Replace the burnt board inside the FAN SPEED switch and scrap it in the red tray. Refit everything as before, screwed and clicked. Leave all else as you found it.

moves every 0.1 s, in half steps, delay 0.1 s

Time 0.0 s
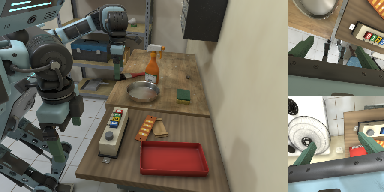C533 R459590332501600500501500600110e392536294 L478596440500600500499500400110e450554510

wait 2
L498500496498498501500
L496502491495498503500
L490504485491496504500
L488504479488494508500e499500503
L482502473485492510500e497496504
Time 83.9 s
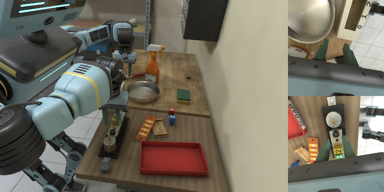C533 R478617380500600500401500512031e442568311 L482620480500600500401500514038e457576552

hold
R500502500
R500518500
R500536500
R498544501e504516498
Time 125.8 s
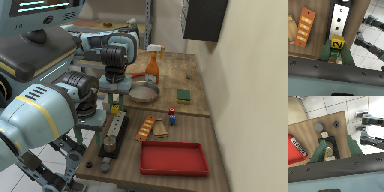C533 R464619358500600500401500513053e423573293 L480615401501600500401501514027e488566477

R539500585 L499498603501500502500e499498603
R540498587 L498498606
R537500586 L498500606
R536500583 L499500607
R534500575 L499500607
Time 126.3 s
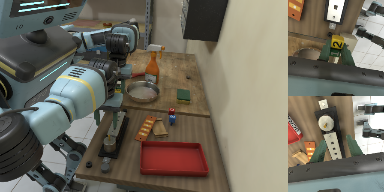C533 R475619384499600500401499513053e446570316 L479613431500600499401500514027e485568510

R527500556499500498500e531488554 L499500603e461506603
R517500536e519488535 L500500596
R509498518e510500515 L498500574
Re504506503 L499500549
L500500522
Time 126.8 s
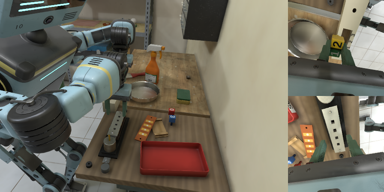C533 R480618396500600500401500513053e451569324 L478613456500600499401500513027e475570533

hold
hold
hold
hold
R498510501
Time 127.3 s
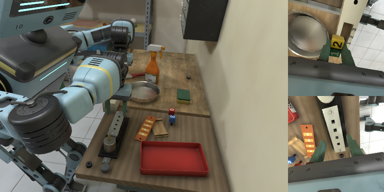C533 R480618396500600500401500513053e451569324 L478613457500600500401500514027e474570533

R500522500
R499536498
R499544498
R500538500
R500526500
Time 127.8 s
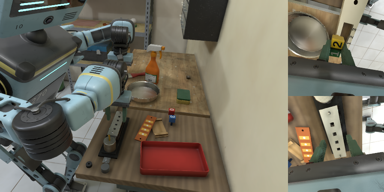C533 R480627395500600500401500513053e452575324 L478613457500600500401500513027e474570533

R500516500e499500498
R500508500
R500502500
L501500502
R500500500500500500482
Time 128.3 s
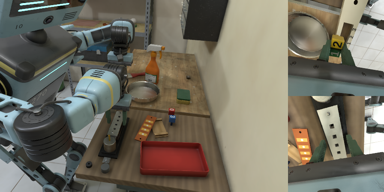C533 R480630395500600500401500513053e452575324 L478613458500600500401500514027e474570533

hold
R500500500
hold
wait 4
R500482500
R500460500
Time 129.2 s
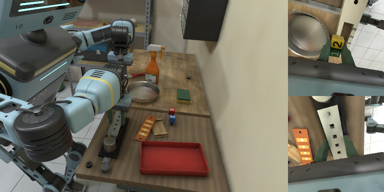C533 R480629395500600500401500513039e451574324 L478613458500600500401500513027e474570534

R502438495
R506428484
R510444457
R516470432
R521490410e461502443
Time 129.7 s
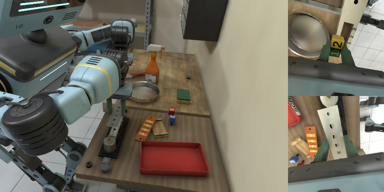C533 R481614389500600500401500513039e447568318 L478613458500600500401500513027e474570534

R524498397e456502441
R526500394e456504446
R526500394500500500500
R523506400
R521514410
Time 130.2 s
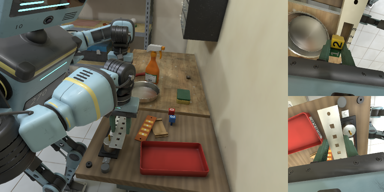C533 R488614361500600500401500513039e436571304 L478613458500600500401500513027e474570534

R514536438
R508562465
R505584487e494530492
R501594497
R498578501
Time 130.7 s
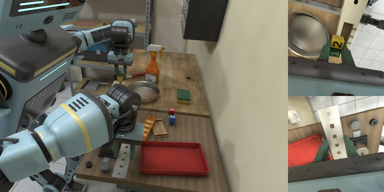C533 R492629349500600500401500513039e432579300 L478613458500600500401500513027e474569534

R498554501
R500524500
hold
hold
R500500500
R500504500
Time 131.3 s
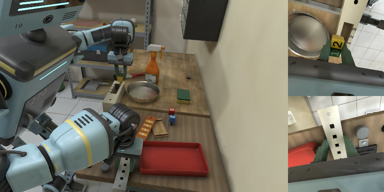C533 R491639349500600500401500513039e432582299 L478613458500600500401500514027e474570534

R500508500
R500510500
R500510500
R500510500
R500500500
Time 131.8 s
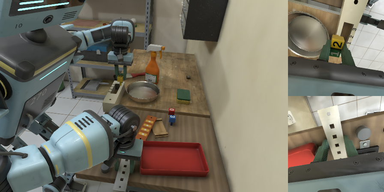C533 R491641349501600500401501513039e432583299 L478613458500600500401500514027e474570534

hold
hold
hold
hold
hold
R500500500500500500513
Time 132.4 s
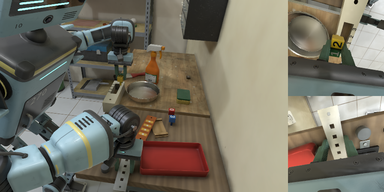C533 R491641349500600500401500513039e432583299 L478613458500600500401500513027e474570534

hold
hold
hold
R500494500
R500478500
R500456500
